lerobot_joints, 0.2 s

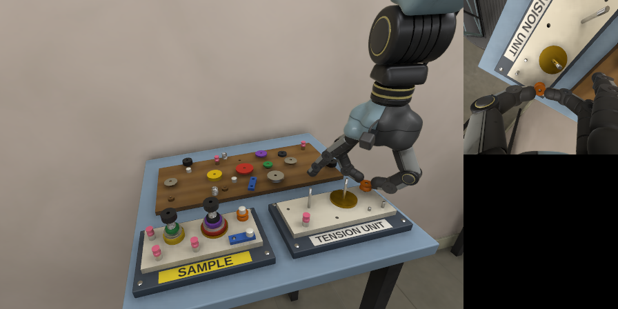R joints 33 22 -5 134 9 22 -46, 427 -276 51, 4 0 -100, 100 1 4, 14, tips 0 -21 158, 30 103 173, 0 16 160, -30 104 172. Torso joints 524. Base. Camera 307 201 382, 64 -59 -50, -71 -70 -8
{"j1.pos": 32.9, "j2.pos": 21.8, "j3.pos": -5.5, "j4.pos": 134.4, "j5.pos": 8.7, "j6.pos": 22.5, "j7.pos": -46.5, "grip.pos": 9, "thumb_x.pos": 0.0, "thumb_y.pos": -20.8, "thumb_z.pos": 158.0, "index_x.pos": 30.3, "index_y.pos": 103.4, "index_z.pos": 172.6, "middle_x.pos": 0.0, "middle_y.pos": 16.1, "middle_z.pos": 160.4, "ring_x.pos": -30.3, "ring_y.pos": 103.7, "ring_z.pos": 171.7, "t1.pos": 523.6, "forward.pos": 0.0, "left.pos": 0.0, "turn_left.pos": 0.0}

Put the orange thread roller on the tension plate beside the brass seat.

{"j1.pos": 33.2, "j2.pos": 22.7, "j3.pos": -5.1, "j4.pos": 134.5, "j5.pos": 8.9, "j6.pos": 21.4, "j7.pos": -46.8, "grip.pos": 0, "thumb_x.pos": 0.0, "thumb_y.pos": -17.8, "thumb_z.pos": 156.7, "index_x.pos": 30.3, "index_y.pos": 104.4, "index_z.pos": 171.6, "middle_x.pos": 0.0, "middle_y.pos": 13.1, "middle_z.pos": 159.4, "ring_x.pos": -30.3, "ring_y.pos": 103.4, "ring_z.pos": 171.9, "t1.pos": 523.6, "forward.pos": 0.0, "left.pos": 0.0, "turn_left.pos": 0.0}
